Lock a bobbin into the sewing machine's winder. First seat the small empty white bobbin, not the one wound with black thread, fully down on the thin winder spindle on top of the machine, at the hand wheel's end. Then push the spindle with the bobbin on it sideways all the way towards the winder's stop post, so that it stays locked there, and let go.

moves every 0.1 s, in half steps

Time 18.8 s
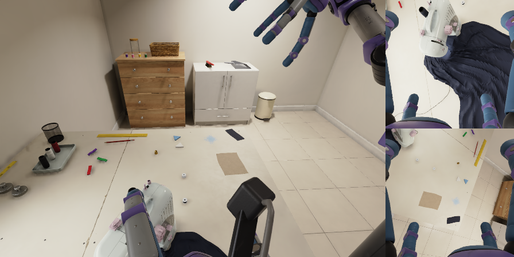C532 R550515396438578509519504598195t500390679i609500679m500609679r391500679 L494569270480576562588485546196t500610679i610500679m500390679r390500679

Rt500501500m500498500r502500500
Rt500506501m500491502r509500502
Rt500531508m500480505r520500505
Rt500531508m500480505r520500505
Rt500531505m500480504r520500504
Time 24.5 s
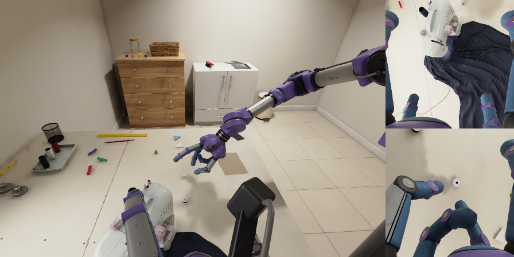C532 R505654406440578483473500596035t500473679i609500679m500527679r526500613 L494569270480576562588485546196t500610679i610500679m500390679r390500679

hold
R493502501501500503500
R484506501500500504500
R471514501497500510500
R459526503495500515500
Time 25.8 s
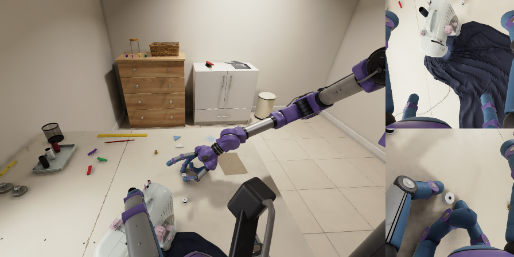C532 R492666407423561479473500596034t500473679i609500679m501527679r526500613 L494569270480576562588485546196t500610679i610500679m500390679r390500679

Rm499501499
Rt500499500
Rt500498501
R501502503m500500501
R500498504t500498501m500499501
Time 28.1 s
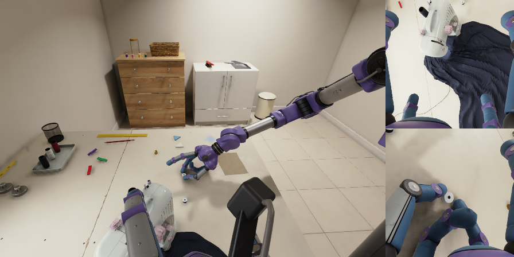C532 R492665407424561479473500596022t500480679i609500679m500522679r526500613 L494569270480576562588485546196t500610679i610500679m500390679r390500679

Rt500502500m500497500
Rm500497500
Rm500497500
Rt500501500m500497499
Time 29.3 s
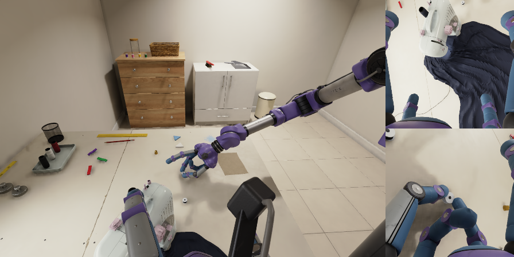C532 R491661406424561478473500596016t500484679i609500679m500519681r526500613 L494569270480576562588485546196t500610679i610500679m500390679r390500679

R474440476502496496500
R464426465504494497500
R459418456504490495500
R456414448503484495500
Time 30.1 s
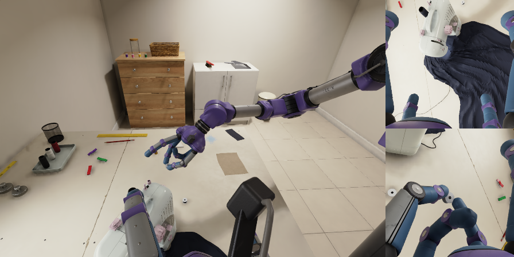C532 R477627384435567464451500587016t500484679i609500679m500519681r526500613 L494569270480576562588485546196t500610679i610500679m500390679r390500679

R485416429498470499500
R491416427497466501500
R495422427497464501500
R500428431496466503500
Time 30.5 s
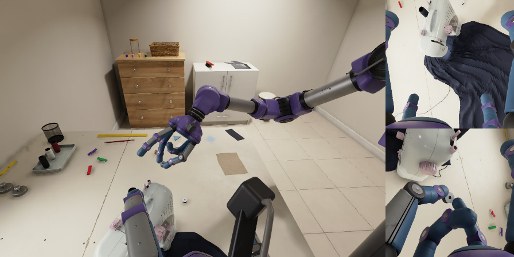C532 R476610368445566448432500573016t500484679i609500679m500519681r526500613 L494569270480576562588485546196t500610679i610500679m500390679r390500679

R503440439496468505500
R504454451496474505500
R504470464496482505500
R503482475496488503500
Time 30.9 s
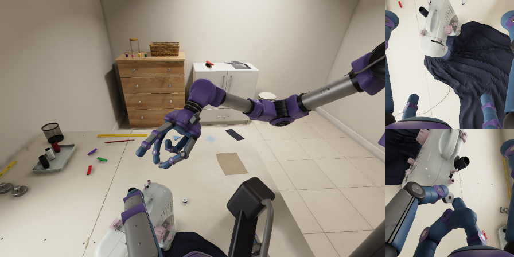C532 R477601358453562438420500560016t500484679i609500679m500519681r526500613 L494569270480576562588485546196t500610679i610500679m500390679r390500679

R502492487497492501500
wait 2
R500500500
hold
R498500499
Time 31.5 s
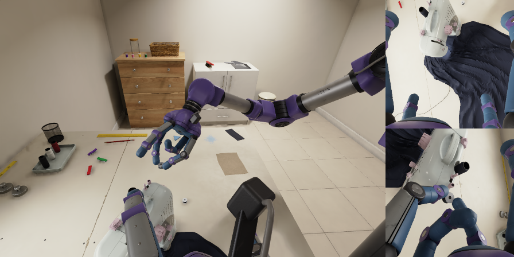C532 R477600357454562436419500559016t500484679i609500679m500519681r526500613 L494569270480576562588485546196t500610679i610500679m500390679r390500679

R495498493
R488498483
R475498468502498501500
R466498455
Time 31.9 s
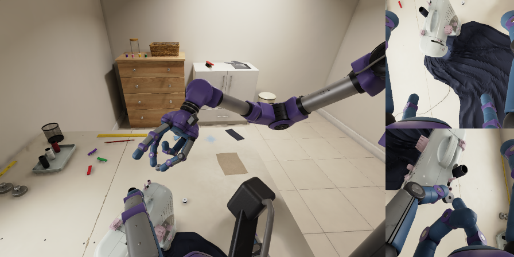C532 R475600354454562436419500558016t500484679i609500679m500519681r526500613 L494569270480576562588485546196t500610679i610500679m500390679r390500679

R461500448499496502500
R463506451499496502500
R473512465501496503500
R485514480
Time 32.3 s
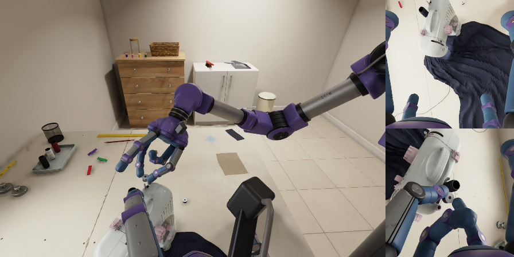C532 R467601344456561435417499555016t500484679i609500679m500519681r526500613 L494569270480576562588485546196t500610679i610500679m500390679r390500679

R495512493
R500510500
hold
hold
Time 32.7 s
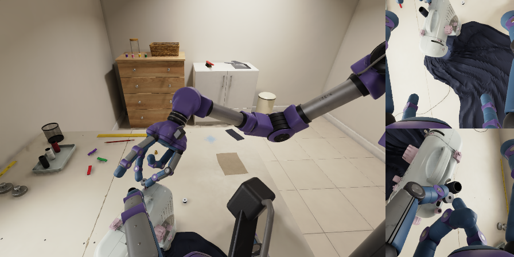C532 R467603343456561435417498555016t500484679i609500679m500519681r526500613 L494569270480576562588485546196t500610679i610500679m500390679r390500679

hold
R497502501
R497504501
hold
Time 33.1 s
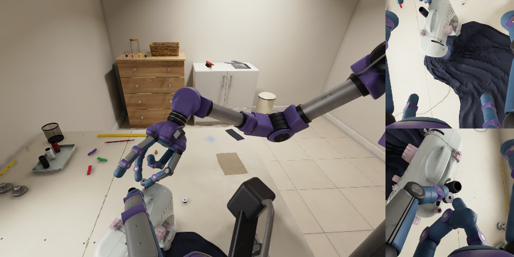C532 R467604343455561435417498555016t500484679i609500679m500519681r526500613 L494569270480576562588485546196t500610679i610500679m500390679r390500679

R500504500
hold
R500504500
R500504500
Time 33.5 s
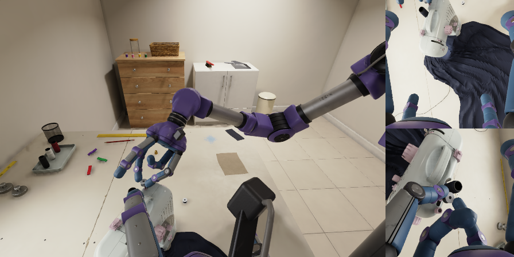C532 R467604343455561435417498555016t500484679i609500679m500520681r526500613 L494569270480576562588485546196t500610679i610500679m500390679r390500679

hold
R500504500
hold
hold
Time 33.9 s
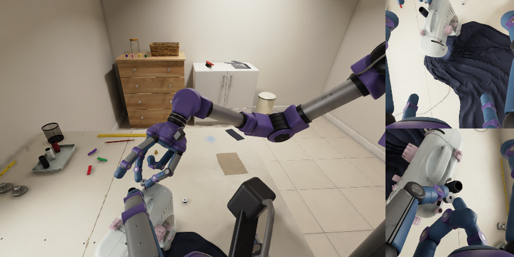C532 R467604343455561435417498555016t500484679i609500679m501520681r526500613 L494569270480576562588485546196t500610679i610500679m500390679r390500679

hold
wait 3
R501504498
hold
hold
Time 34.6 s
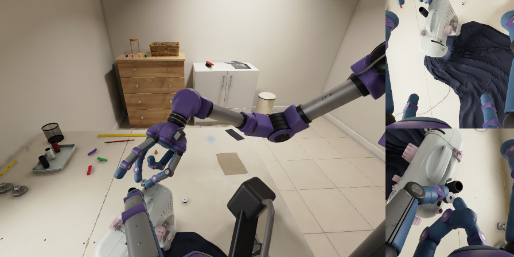C532 R467605343455561435417498555014t500485678i609500679m501519680r526500613 L494569270480576562588485546196t500610679i610500679m500390679r390500679

Rt500498501
Rt500495502
Rt500493502
Rt500498500
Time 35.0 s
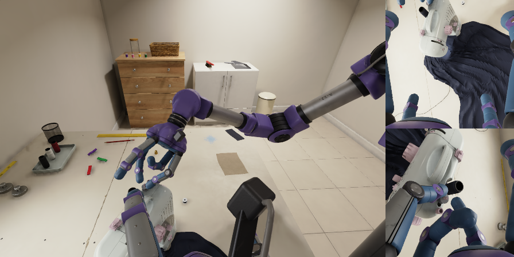C532 R467605343455561435417498555016t500481680i609500679m500516679r526500613 L494569270480576562588485546196t500610679i610500679m500390679r390500679

Rt500502499
Rt500501499m500503500
hold
hold
Rm500503500
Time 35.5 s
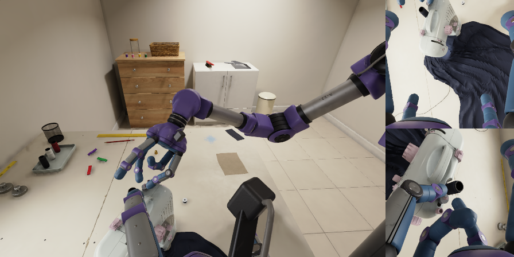C532 R467605343455561435417498555019t500481679i609500679m500519679r526500613 L494569270480576562588485546196t500610679i610500679m500390679r390500679

Rm500503500
Rm500503500
Rm500503500
Rm500503500
Rm500503500
Rm500503500
Rm500503500
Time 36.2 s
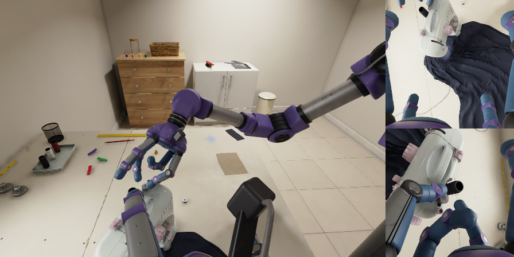C532 R467605343455561435417498555025t500480679i609500679m500525679r526500613 L494569270480576562588485546196t500610679i610500679m500390679r390500679

Rm500503500
Rm500503500
R500502500m500504500
R498516504m500504500
R498530504m500504500
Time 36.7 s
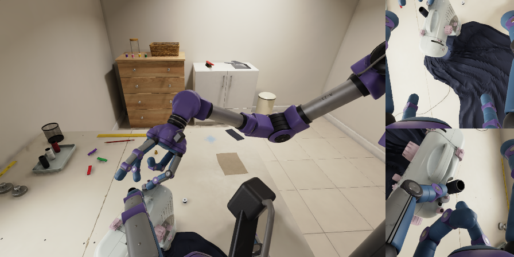C532 R466607343455561435417498555029t500480679i609500679m500530679r526500613 L494569270480576562588485546196t500610679i610500679m500390679r390500679

R497526501500502500500m500504500
R496510494500504500500m500504499
R492500489500504500500m500504499
R486500487500504500500m500504499
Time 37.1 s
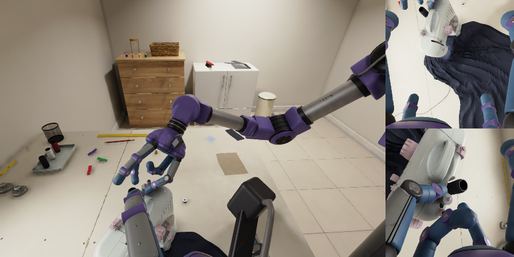C532 R465609342454561436418498557034t500480679i609500679m500534678r526500613 L494569270480576562588485546196t500610679i610500679m500390679r390500679

R485500490500506500500m500504500
R485500495500506500500m500505500
R487498498500506500500m500506500
R492500503m500506501
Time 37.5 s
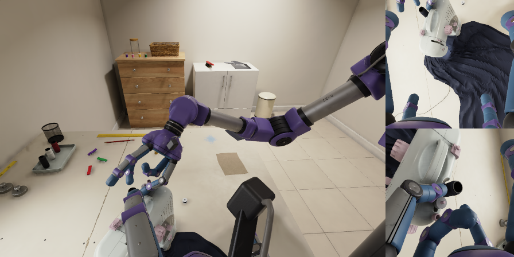C532 R462609341452561438420499560040t500480679i609500679m500540678r526500613 L494569270480576562588485546196t500610679i610500679m500390679r390500679

R498500508499504502500m500507501
R501500512m500507501
R504500511500500500500
R502500510t500502499
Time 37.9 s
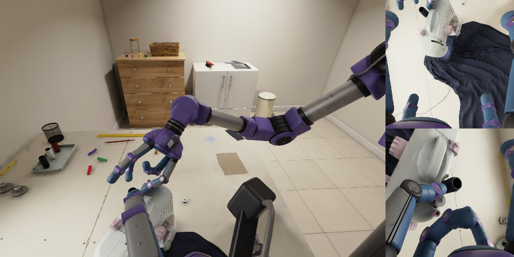C532 R462609343451561438421498561048t500479679i609500679m500547679r526500613 L494569270480576562588485546196t500610679i610500679m500390679r390500679

Rt500503499
R501500503t500502499
hold
Rt500502499
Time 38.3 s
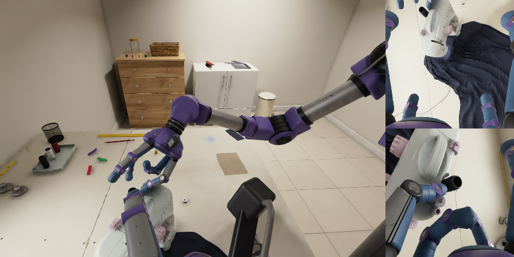C532 R462609343451561438421498561048t500480679i609500679m500548679r526500613 L494569270480576562588485546196t500610679i610500679m500390679r390500679

hold
hold
R500494500
R499488497
R499474497
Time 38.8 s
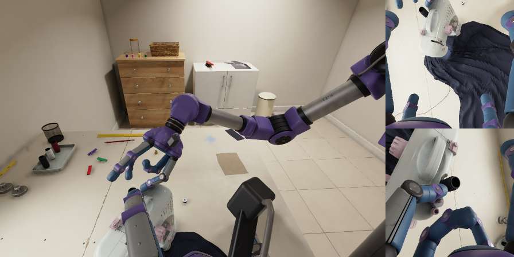C532 R462608343451561438421498561046t500482678i609500679m500548679r526500613 L494569270480576562588485546196t500610679i610500679m500390679r390500679

R503462499
R511448510t500499500
R520444523
R534448541t500499501
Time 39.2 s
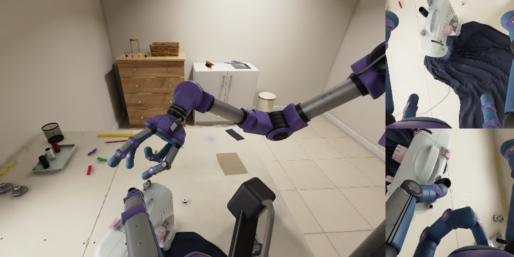C532 R465597347451561438421498561047t500481678i609500679m500548679r526500613 L494569270480576562588485546196t500610679i610500679m500390679r390500679

R546458553
R550470557
R547482554
R538490545
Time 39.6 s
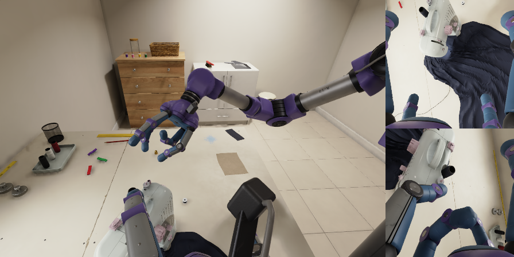C532 R475591358450561438421498561047t500481679i609500679m500548679r526500613 L494569270480576562588485546196t500610679i610500679m500390679r390500679

R529494536
R520498523
R513500515
R505500507
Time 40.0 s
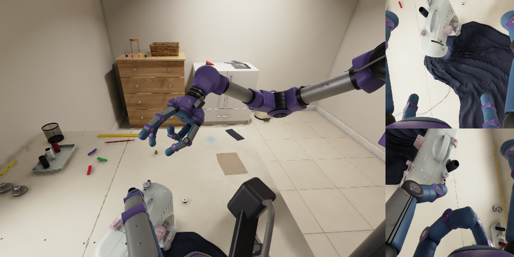C532 R479590362451561438421498561047t500481679i609500679m500548679r526500613 L494569270480576562588485546196t500610679i610500679m500390679r390500679

hold
hold
hold
hold
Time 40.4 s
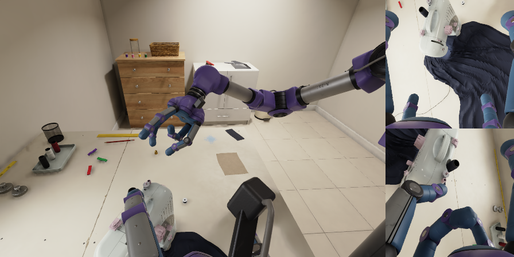C532 R479590363451561438421498561047t500481679i609500679m500548679r526500613 L494569270480576562588485546196t500610679i610500679m500390679r390500679

hold
hold
hold
hold
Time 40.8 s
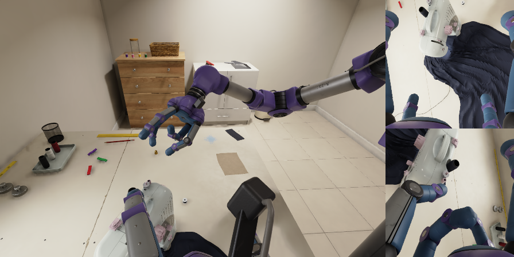C532 R479590363451561438421498561047t500481679i609500679m500548679r526500613 L494569270480576562588485546196t500610679i610500679m500390679r390500679

done
